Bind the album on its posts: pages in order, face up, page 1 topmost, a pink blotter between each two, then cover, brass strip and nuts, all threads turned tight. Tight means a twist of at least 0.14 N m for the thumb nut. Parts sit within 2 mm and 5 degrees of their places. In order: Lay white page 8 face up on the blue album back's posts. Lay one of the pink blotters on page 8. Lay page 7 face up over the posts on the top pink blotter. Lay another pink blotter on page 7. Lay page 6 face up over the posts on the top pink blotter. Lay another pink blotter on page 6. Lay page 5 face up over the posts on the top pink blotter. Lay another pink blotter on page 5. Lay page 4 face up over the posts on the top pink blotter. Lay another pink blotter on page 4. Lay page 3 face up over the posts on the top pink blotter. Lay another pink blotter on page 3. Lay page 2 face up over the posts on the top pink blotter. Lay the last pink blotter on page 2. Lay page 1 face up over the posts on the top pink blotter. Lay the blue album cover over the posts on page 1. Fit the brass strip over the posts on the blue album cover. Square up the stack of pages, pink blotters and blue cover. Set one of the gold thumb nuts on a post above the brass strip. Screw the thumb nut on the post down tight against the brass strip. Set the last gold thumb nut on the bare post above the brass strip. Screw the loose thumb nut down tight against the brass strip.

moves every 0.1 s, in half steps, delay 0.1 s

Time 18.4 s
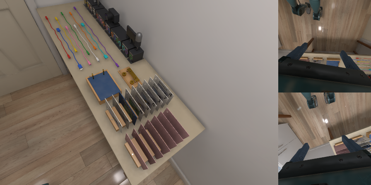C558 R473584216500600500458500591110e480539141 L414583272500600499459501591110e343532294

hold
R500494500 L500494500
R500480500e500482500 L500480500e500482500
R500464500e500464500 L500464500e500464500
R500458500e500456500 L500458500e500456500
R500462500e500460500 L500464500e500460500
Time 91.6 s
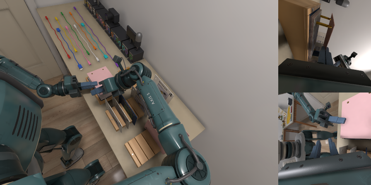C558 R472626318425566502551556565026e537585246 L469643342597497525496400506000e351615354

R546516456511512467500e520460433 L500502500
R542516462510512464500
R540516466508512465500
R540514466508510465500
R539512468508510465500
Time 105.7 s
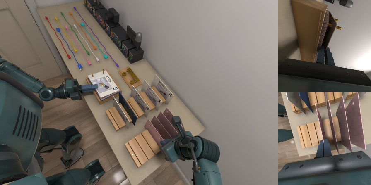C558 R543641277481594528582500557001e535574190 L469648341597498525496400506006e352618352

R500416500500500500500 L504498455
R500402500 L505498454
R499400502e501472498 L504498460501500498500
R493408507498500503500e506472509 L499492476505500491500
R483420516497500505500 L496486488511500486500
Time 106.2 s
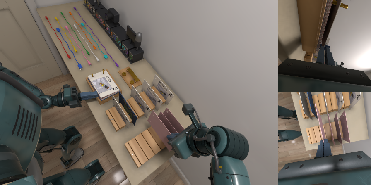C558 R542617277481594528582500557001e534568188 L470648330597496526495400505006e353622346

R465446535494500510500 L494478499516498482500
R444472552491500515500 L492470502520498475520
R430490565488500519500 L490466501521500470500
R426496570486500519500 L490466501522500471500
R424498570485500521500 L490466501522500471500
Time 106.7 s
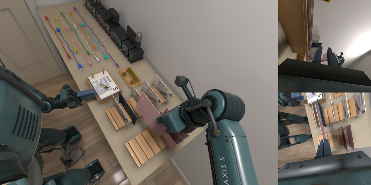C558 R528607289469593520581515556001e540566201 L468640330593471524473404487023e355624346

R422500569486500522500e515500594 L488466500522500471500
R422500569487500520500e508500590 L487468499521498473500
R424498570487500520500e502506593 L487468499521498473500
R424498570487500520500e496506594 L488468500522500471500
R424498570487500520500 L488470500522500471500e521506511
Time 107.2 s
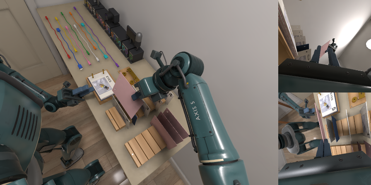C558 R507606308451587507576539552001e543566227 L464631330581444516450420467026e359625347

R424496570486500522500 L488472500519498474500
R425496569487502520500 L488476500515498479500
R427498565488502519500 L494486499510500487500
R434498561488500519500 L500492500
R452498543492500514500 L506490501501500498500
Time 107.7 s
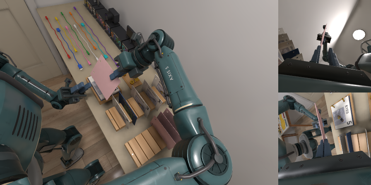C558 R486606327435576496566559545001e537569253 L462625329569428507437436457026e363626348

R472498527497500508500 L515484502
R488498512500500504500 L527474502
L533466504
R500500500 L528472503
L518482502
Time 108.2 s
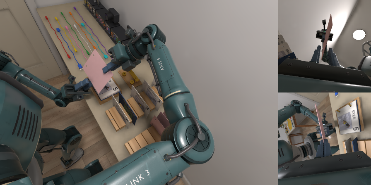C558 R480605332431572493563565544001e533571261 L468619330568427507437436456026e365627349

L509490501
hold
hold
L498500499500500500474
hold
hold
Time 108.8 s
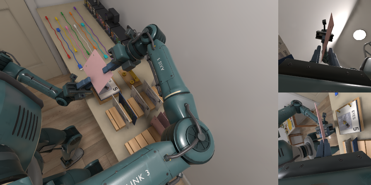C558 R480605332431572493563565544001e533571261 L469617330569428507437436456025e366627349

hold
hold
L500500500
hold
hold
R500500500500502500525
